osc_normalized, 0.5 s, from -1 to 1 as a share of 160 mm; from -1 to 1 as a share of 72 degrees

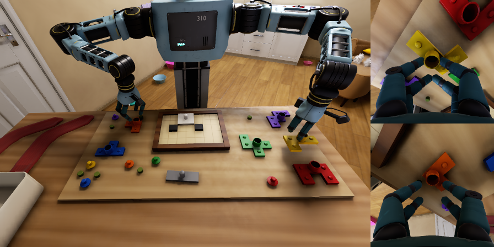R 306 -271 68, -9 -10 -99, 72 -70 0, 38, tips 19 -27 131, 19 27 131, -19 27 131, -19 -27 131. L 456 363 78, -3 -3 -100, 66 -75 0, 24, tips 19 20 130, 19 -21 131, -19 -7 126, -19 7 127. Base. Camera 881 -23 522, -74 -3 -67, 0 100 -4

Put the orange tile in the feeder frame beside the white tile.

[0.000, 0.000, 0.000, 0.000, 0.000, 0.000, 0.32, 0.000, 0.000, 0.000, 0.000, 0.000, 0.000, 0.000, 0.000, 0.000, 0.000, 0.000, 0.000, -0.067, -0.361, 0.038, 0.001, -0.002, -0.515, 0.82, 0.000, 0.000, 0.000, 0.000, 0.000, 0.000, 0.000, 0.000, 0.000, 0.000, 0.000, 0.000, 0.000, 0.000, 0.000]
